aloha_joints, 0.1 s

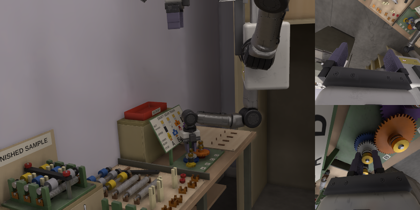R joints -3 -3 -19 104 -4 -101 82, 358 -107 74, 0 0 -100, -90 -43 0, 26. L joints 12 125 12 104 130 -103 19, 327 461 729, 0 0 -100, 0 -100 0, 94. Torso joints 498. Base. Camera 173 1678 756, 18 -95 -23, -98 -17 -7
[0.215, 2.179, 0.203, 1.813, 2.277, -1.798, 0.323, 1.00, -0.057, -0.044, -0.325, 1.810, -0.062, -1.766, 1.435, 0.28, 0.498, 0.000, 0.000, 0.000]

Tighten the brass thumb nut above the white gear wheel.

[0.214, 2.180, 0.204, 1.813, 2.277, -1.798, 0.323, 1.00, -0.057, -0.046, -0.323, 1.809, -0.064, -1.767, 1.440, 0.43, 0.498, 0.000, 0.000, 0.000]
